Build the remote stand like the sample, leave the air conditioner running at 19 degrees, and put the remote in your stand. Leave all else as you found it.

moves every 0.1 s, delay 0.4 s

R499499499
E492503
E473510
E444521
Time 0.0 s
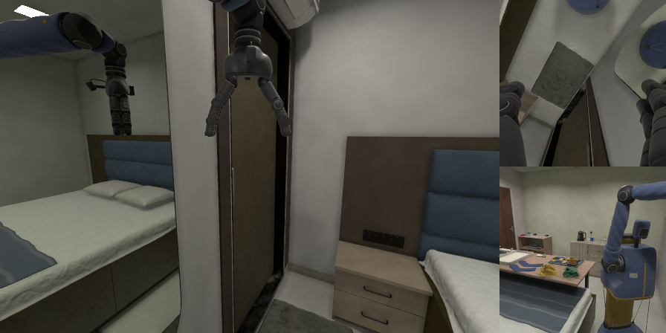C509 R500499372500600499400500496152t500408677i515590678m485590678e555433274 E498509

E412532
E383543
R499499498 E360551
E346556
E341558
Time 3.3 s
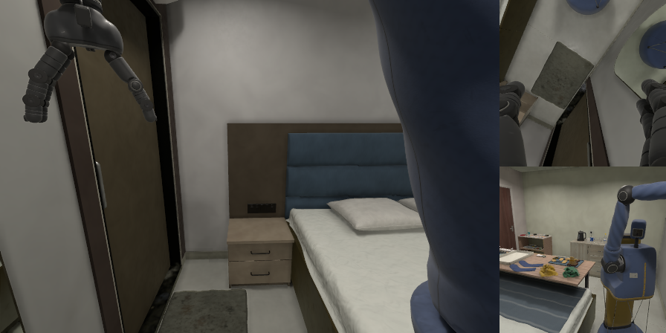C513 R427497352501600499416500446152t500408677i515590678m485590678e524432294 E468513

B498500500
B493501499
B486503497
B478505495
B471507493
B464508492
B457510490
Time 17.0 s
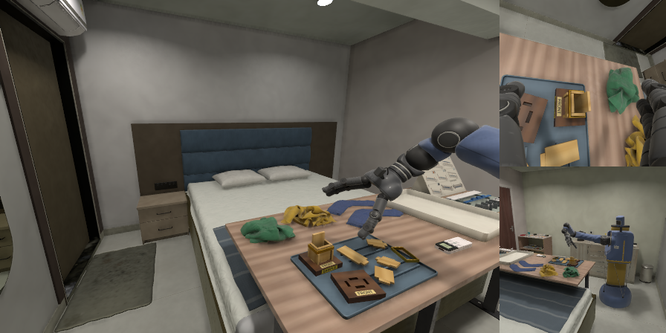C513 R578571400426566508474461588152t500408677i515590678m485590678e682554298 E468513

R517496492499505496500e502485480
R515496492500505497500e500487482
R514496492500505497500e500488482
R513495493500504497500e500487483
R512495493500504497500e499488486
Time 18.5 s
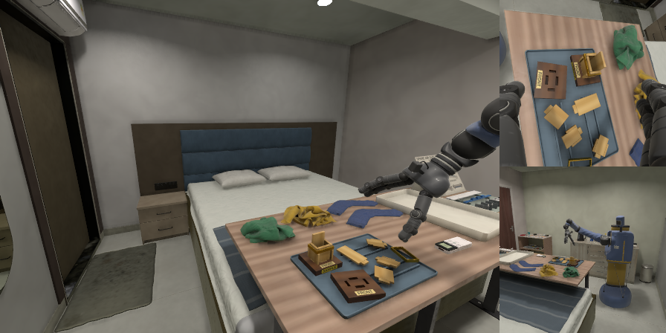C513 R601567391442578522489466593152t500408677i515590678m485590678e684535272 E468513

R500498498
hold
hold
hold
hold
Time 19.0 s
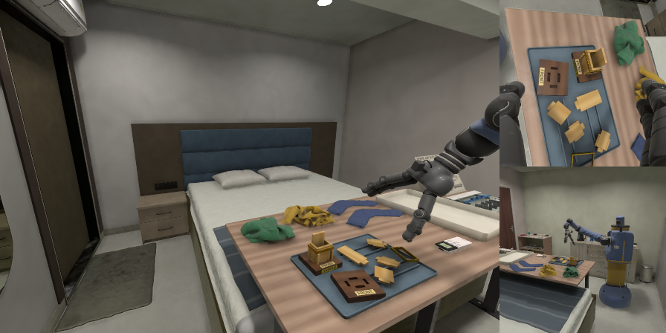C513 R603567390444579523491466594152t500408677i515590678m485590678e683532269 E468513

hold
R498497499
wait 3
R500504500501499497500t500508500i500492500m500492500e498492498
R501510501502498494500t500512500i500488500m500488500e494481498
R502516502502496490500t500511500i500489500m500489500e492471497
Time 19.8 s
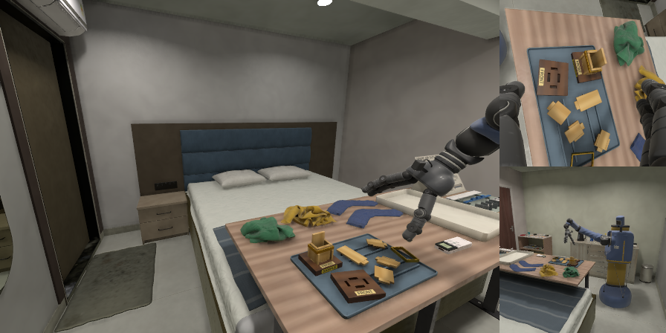C513 R603566390444579523491466594152t500408677i515590678m485590678e683532269 E468513

R504522504503494486500t500509499i500490499m500490499e491471502
R504525504504494485500t500507499i500489499m500489499
R506532506504492482500t500506500i500489500m500489500
R508541507504489476500t500506500i500488500m500488500
R508548508503488472500t500507500i500488500m500488500
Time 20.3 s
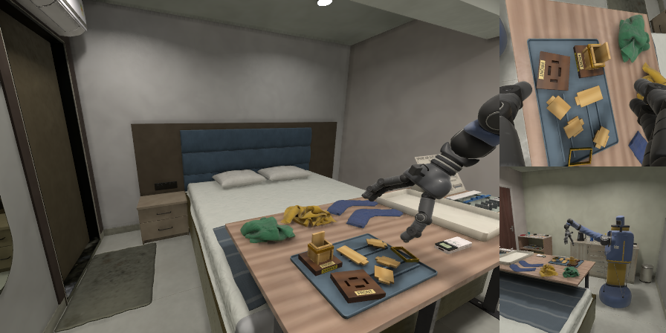C513 R604571391450583523484466593137t500419677i515579679m485579679e681525268 E468513

R508549508502487471500t500508500i500488500m500488500
R508548508501487472500t500508500i500488500m500488500
R508546508500488475500t500509500i500488500m500488500
R506540506499491480500t500509500i500488500m500488500e487494543
R503530503499495488500t500510500i500495500m500495500e487488528
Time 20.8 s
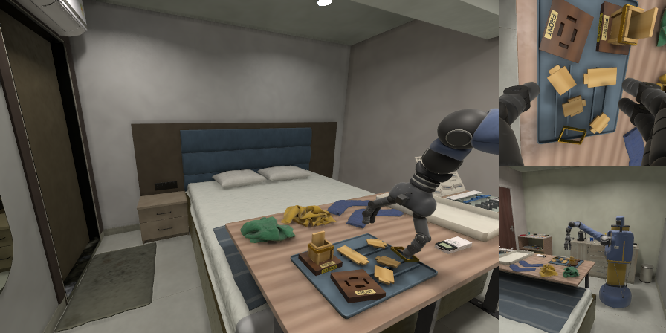C513 R609591394480595522456471585108t500430677i515561678m485561678e675512277 E468513

R500519500500498494500t500510500i500495500m500495500e488484514
R500509498t500510500e491486504
R499503498t500501500i500498500m500498500e495491501
Rt500508499i500491499m500491499
R500499499t500505500i500499500m500499500
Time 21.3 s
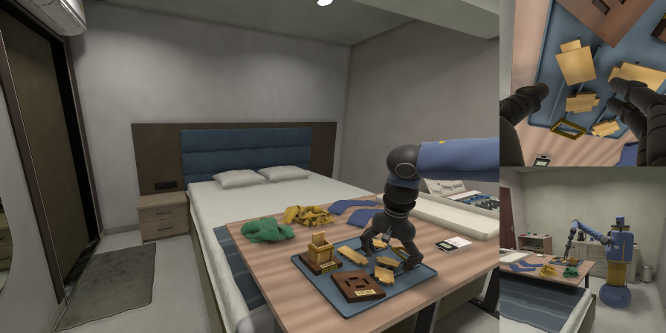C513 R613613398512597521434492574080t500442677i515545678m485545678e668505298 E468513

R500499499
Rt500502500
hold
hold
R500498498
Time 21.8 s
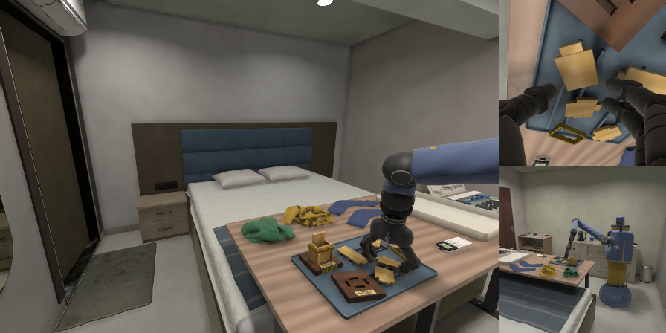C513 R614618398515597521433494574061t500455676i515538678m485538678e665500299 E468513

hold
hold
R500498499
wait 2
R499500497498501502500t500503500i500497500m500497500
R499502496495503504500t500501500i500499500m500499500
R500505497495503504500
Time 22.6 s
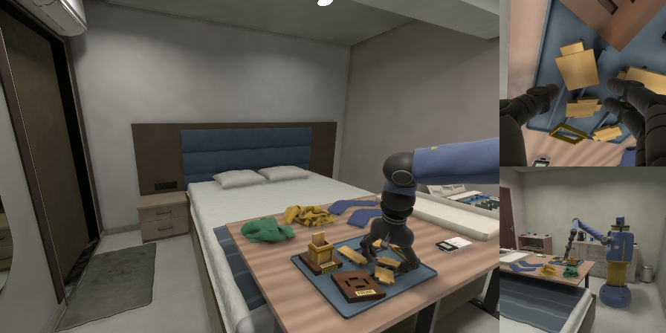C513 R614618398515597522433494574062t500457676i515541678m485541678e665500299 E468513

R500507497497502503500i500501500m500501500
R499509497498502501500
R499509498499501500500
R499508500
R500505499
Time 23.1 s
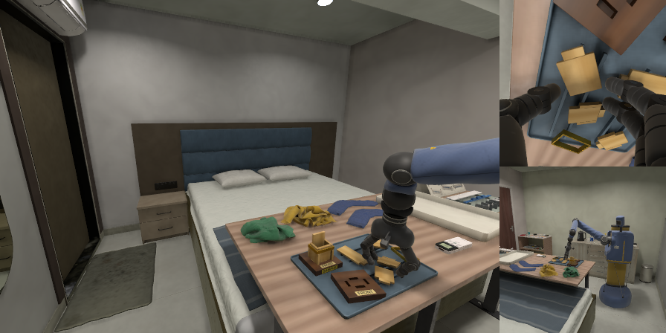C513 R614620397511598515435495576059t500458676i515540678m485540678e665501300 E468513

R500503499
R500501499
hold
hold
Rt500504500i500492500m500504500
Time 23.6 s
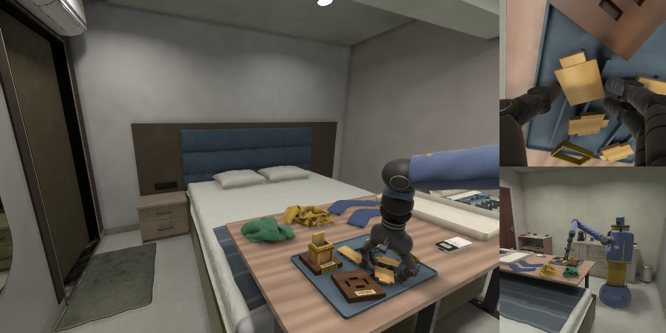C513 R614624396511598514436496577060t500458676i515540678m485540678e666503302 E468513

Rt500506500i500490500
hold
Rt500505500i500494500
Rt500506500i500491499
Rt500508500i500488498
Rt500510499i500485497
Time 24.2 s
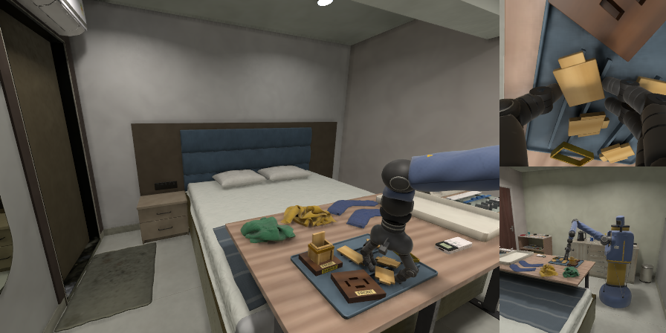C513 R614625397511598514436496577055t500461676i515535678m485543678e666504302 E468513

Rt500511498i500483496
Rt500511497
Rt500512496i500483495
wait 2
R500495498
R499492498
R499488499502497501500
R499485499505494502500e503493479
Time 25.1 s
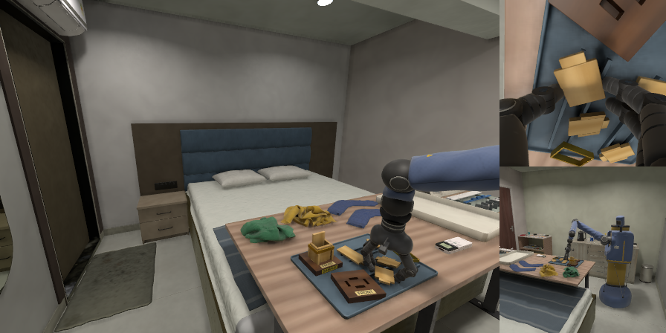C513 R614625397511598514436496577053t500464677i515534679m485544678e666504302 E468513

R499486499512486504500e501480457
R498490498518479505500e497471442
R498490498521478504500e498477439
R498491498521479503500e508499442
R499494499521480503500e517520444
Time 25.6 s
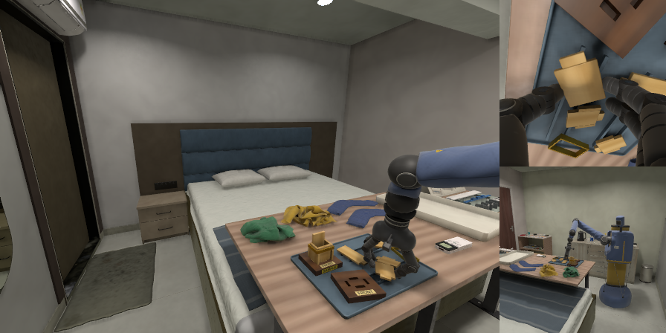C513 R613620397507598520431490572053t500464676i515534679m485544678e666501297 E468513

R499495500522480501500e521532445
R498494499523481499500e520538448
R497494499525481498500e520543450
R497495499526482497500e515538458
R497496500527484496500e509526471
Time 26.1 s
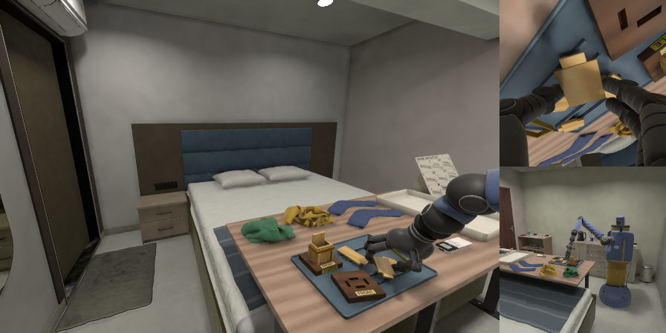C513 R612617398487584553412466533053t500464676i515534679m485544678e668495268 E468513

R497497500522488496500e506518484
R498500500515493497500
R498502500508496498500
R499502500
R499501500
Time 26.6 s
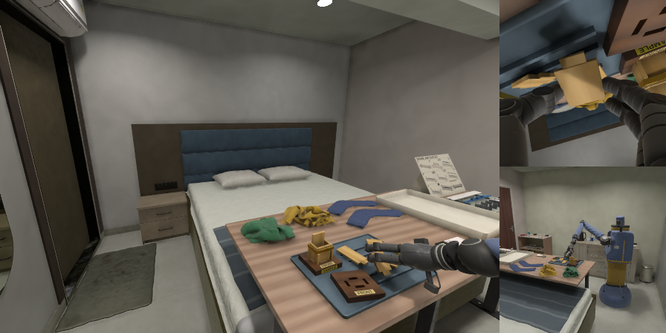C512 R610614399469555578407466487053t500464676i515534679m485544678e675511246 E468513

hold
hold
hold
hold
R499499501
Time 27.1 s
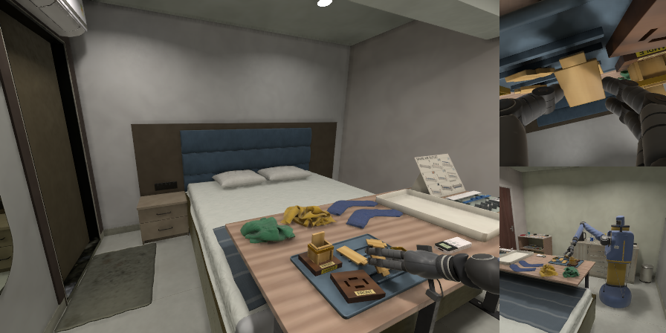C513 R609615399466547581407470479053t500464676i515534679m485544678e677517243 E468513

hold
R499500501
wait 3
R498501500501499500500
R498503501
R499505500500499501500
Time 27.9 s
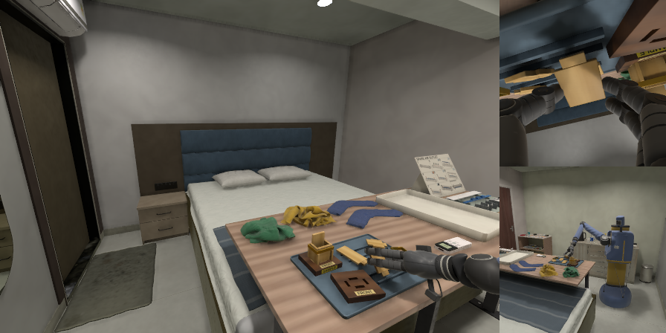C513 R609615399466547581407470479053t500464676i515534679m485544678e678517243 E468513

R499506499
R500504498500500500500
R500502497499500499500
R500499497492497496500
R500498498485495492500
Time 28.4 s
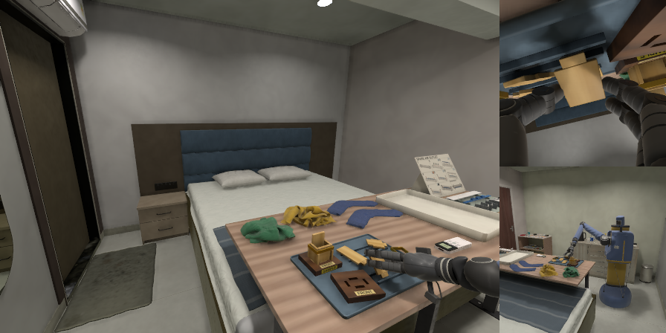C513 R609617399465547581408469477053t500464676i515534679m485544678e678519244 E468513

R499496498481494490500e485461525
R499496498480494489500e484463530
R499495499480495488500e482461537
R498495500481496488500
R497496500482497488500
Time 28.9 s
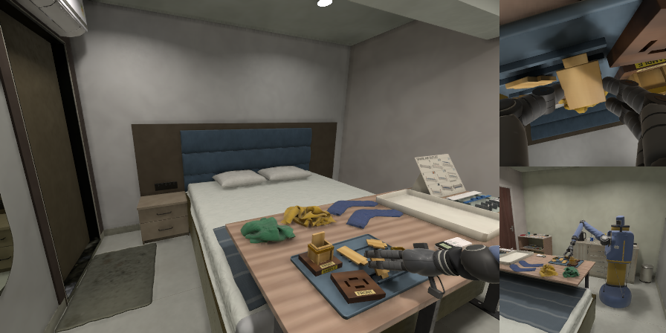C513 R609617399465560572406474477052t500464676i515534679m485544678e676511248 E468513

R497497500481498488500
R498498499480498490500e483482551
R499499499480499491500e493499550
R499499499480500491500e497510554
R499500499478500490500e497516561
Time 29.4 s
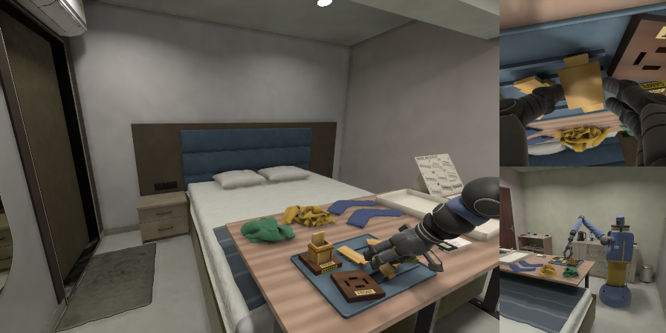C513 R610616397476587544404486476052t500464676i515534678m485544678e665490265 E468513

R499501498477500490500e495522567
R498501498478500491500e493523566
R498497498486500494500
R498492498e488494518
R497483496499501499500e485480501
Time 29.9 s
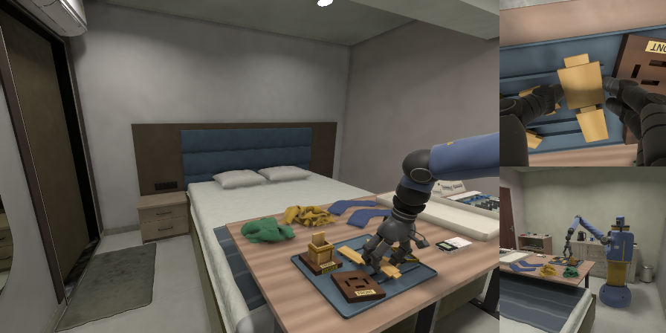C513 R611617395493599508403495478052t500464676i515534678m485544678e660488291 E468513

R493478495501502500500e489482495
R481481491503505501500e500493489
R470485485505508501500
R462488481507510502500
R460489480507510502500
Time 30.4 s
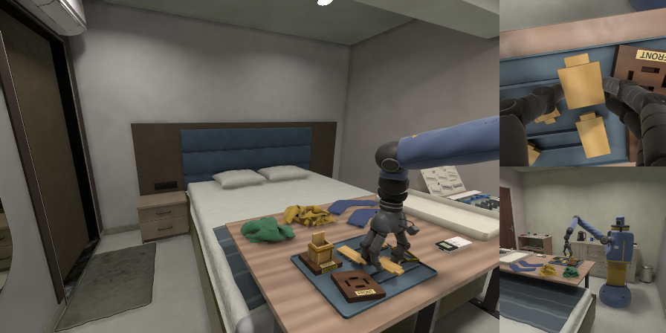C513 R610613394500600492402498480052t500464676i515534678m485544678e654488307 E468513

R461492481506510503500
R465497483505509503500
R477503489504506502500
R489508494
R496507497
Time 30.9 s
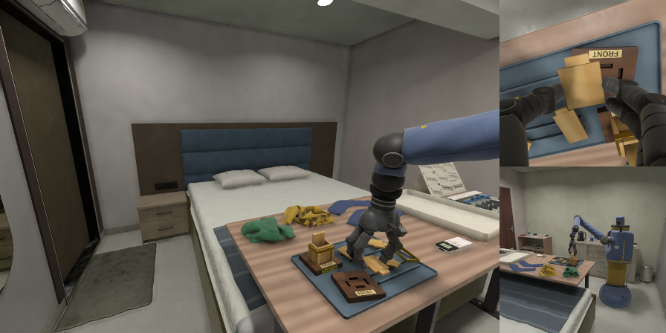C513 R593606386498600503400498496052t500464676i515534678m485544678e657488299 E468513

R499505499500500501500
hold
hold
hold
hold
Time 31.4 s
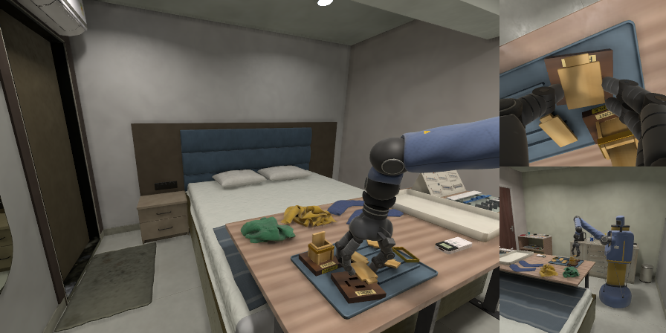C513 R585609382496600508400496503052t500464676i515534678m485544678e660491299 E468513

hold
R500498498
R500498497
hold
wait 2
R500495499
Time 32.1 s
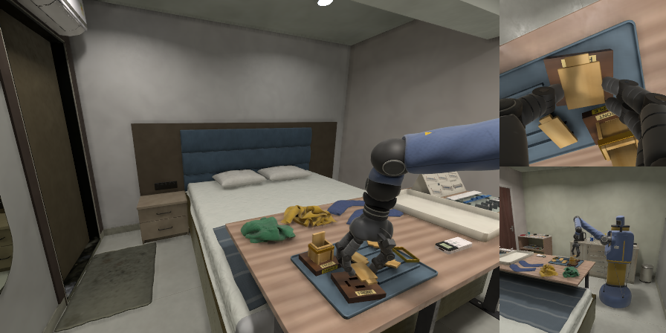C513 R585609382496600508400495503052t500464676i515534678m485544678e660492298 E468513

R500492500501500500500
R503490502503499501500
R507490506507498503500e507501478
R516497515515496506500e508495457
R524504523523495508500e507492442
R527507524525495508500e506495444
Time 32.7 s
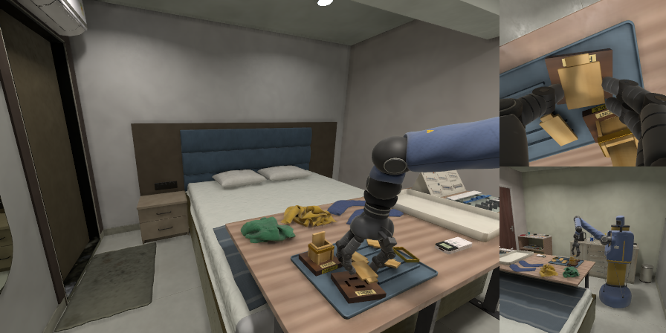C513 R585608382495600509400495503052t500464676i515534678m485544678e660491297 E468513

R525507522524495507500e507502454
R523508522523495506500e515518462
R524508522523496506500
R524509522524496506500
R519509518520497504500
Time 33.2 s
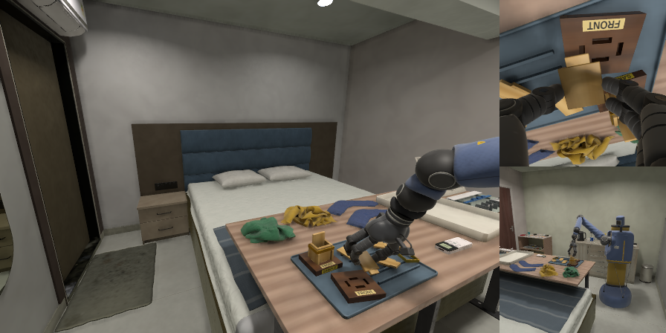C513 R594609394482591538402484491052t500464676i515534678m485544678e663488277 E468513

R512508512514498502500
R506505507509499501500
R502503503
R499501500
hold
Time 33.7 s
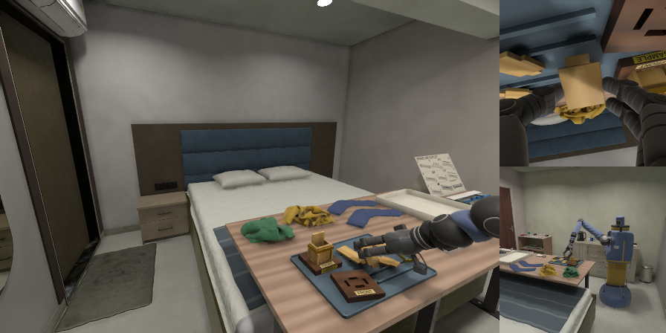C513 R604613406470568567405480477052t500464676i515534678m485544678e673505260 E468513

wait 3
R499499500
hold
R499499500
R499499500
hold
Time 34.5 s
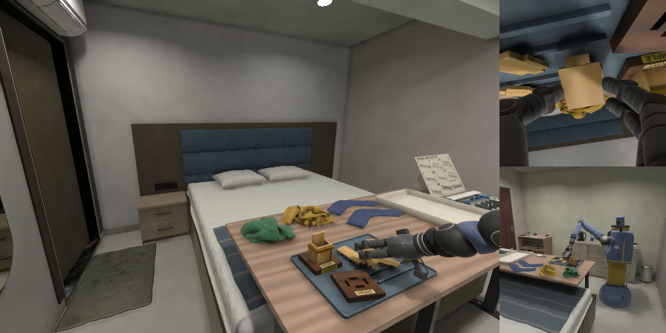C513 R606615407469564570405480475052t500464676i515534678m485544678e676510258 E468513

hold
R499502501499499501500
R499505502498498501500
R499507501
R500507499
R500504497
R500501497499500499500
R500497498494498497500
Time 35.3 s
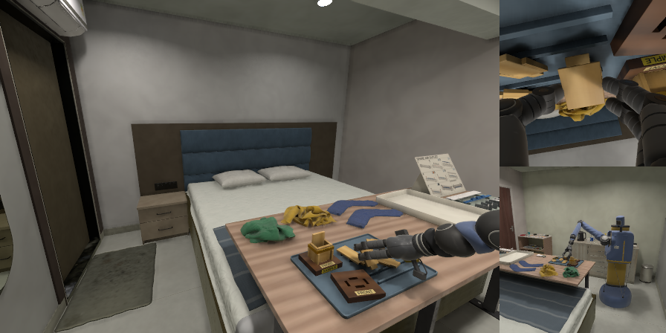C513 R605616408467565569406479474052t500464676i515534678m485544678e676510260 E468513

R500495499488495494500
R499495499484494491500
R498496499483494490500
R498495498482495489500e487483539
R499496498482496488500e487485542
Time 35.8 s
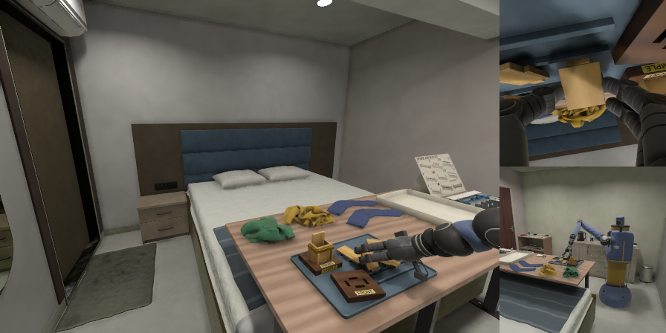C513 R606618407467570564406480473052t500464676i515534678m485544678e675509262 E468513

R498497498483497489500
R499497498484498490500
R498498497484498490500
R499499497483499491500e485499549
R500500497481500491500e492515553
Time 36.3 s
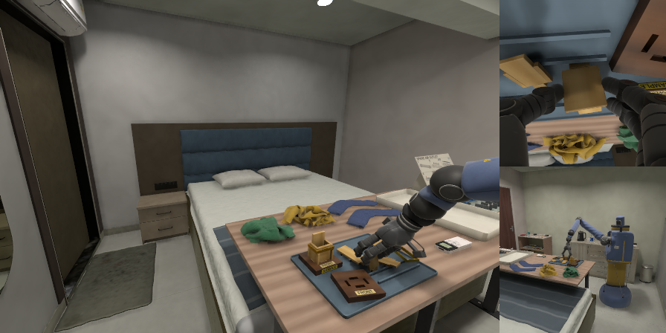C513 R607617405478591536406490469052t500464676i515534678m485544678e668496279 E468513

R501501497480500491500e493523557
R500500497482500492500e491520552
R499495497490500496500e490505530
R499489497e491492509
R497481495500500499500e491485498
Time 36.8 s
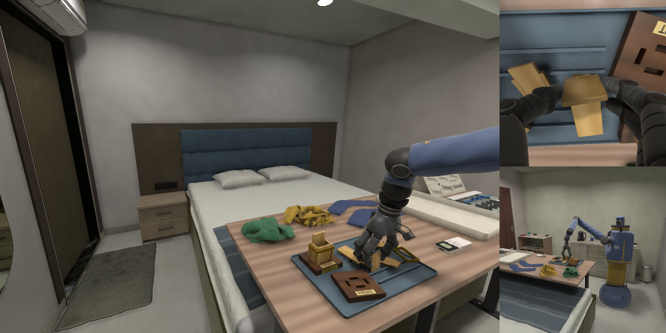C513 R607617403493599509405496469052t500464676i515534678m485544678e659492302 E468513

R491479491501502500500e488477491
R481482483503506500500e493479482
R473485474505509501500e505491475
R468488469506510502500e514503473
R466490468506510503500e515507475
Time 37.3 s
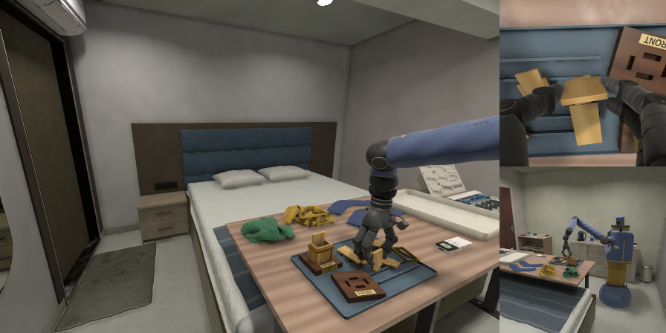C513 R607613401500600493405498469052t500464676i515534678m485544678e654492314 E468513

R467493470506510503500e514508479
R471496474505509502500
R481503483503506502500
R491508492
R497508497
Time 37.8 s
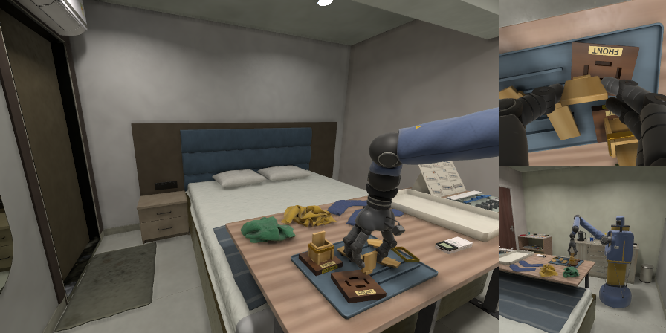C513 R591606387498600503401498486052t500464676i515534678m485544678e656487301 E468513

R500505499
hold
hold
hold
hold
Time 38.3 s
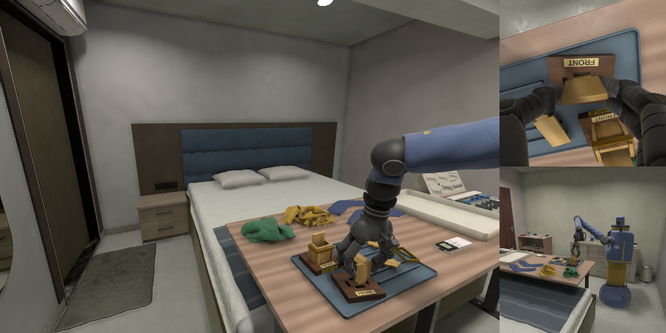C513 R585610381496600507400497493052t500464676i515534678m485544678e659490298 E468513

hold
hold
R500498498
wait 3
R500499500499505501500
R500501500498510501500
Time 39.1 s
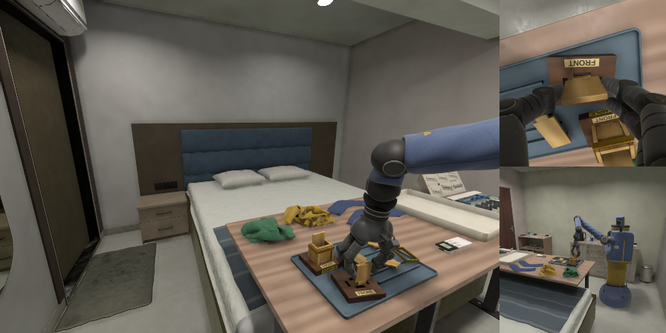C513 R585610381496600507400497493052t500464676i515534678m485544678e659490298 E468513

R500502500498509501500
R499503500498506501500
R499503499
R499503499500501500500
R499503499
